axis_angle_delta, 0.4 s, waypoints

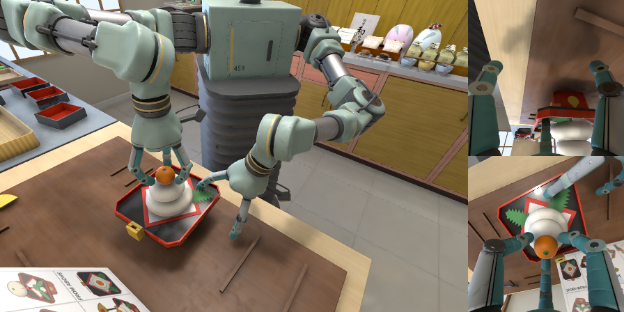R 448 -283 169, 0 0 -100, 99 -11 0, 47, tips 0 -31 147, 27 16 146, -28 16 146. L 462 -143 61, -19 -32 -93, 98 -6 -18, 142, tips 0 82 147, 71 -41 147, -71 -41 147. Base. Camera 825 -236 515, -75 20 -63, 22 97 5

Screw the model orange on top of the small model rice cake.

right position: 0.0 0.0 -0.2; rotation: 0.00 0.00 -1.00 21.0; gripper: 3.3; thumb: 0.0 0.8 0.0; index: -0.6 -0.4 0.0; middle: 0.6 -0.3 0.0
left position: 0.1 0.0 -0.2; rotation: 0.24 0.47 -0.85 0.2; thumb: 0.0 0.0 0.0; middle: 0.4 0.2 0.2
base: 0.0 0.0 -0.1
